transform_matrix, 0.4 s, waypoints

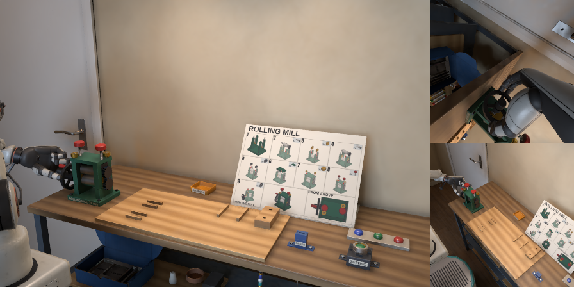R 567 275 68, -3 -98 -17, 97 2 -26, 90, tips 22 8 177, 34 119 178, 9 120 178, -15 61 79, -31 59 72. Base. Camera -478 -842 609, 87 42 -28, 43 -90 0
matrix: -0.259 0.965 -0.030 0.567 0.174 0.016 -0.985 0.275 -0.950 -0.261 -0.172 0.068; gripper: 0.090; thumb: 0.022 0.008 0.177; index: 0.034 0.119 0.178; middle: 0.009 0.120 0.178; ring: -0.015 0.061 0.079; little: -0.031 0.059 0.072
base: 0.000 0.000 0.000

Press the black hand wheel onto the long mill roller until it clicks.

matrix: -0.262 0.965 -0.022 0.567 0.171 0.024 -0.985 0.264 -0.950 -0.262 -0.171 0.068; gripper: 0.075; thumb: 0.025 0.056 0.170; index: 0.032 0.093 0.175; middle: 0.009 0.097 0.174; ring: -0.014 0.060 0.079
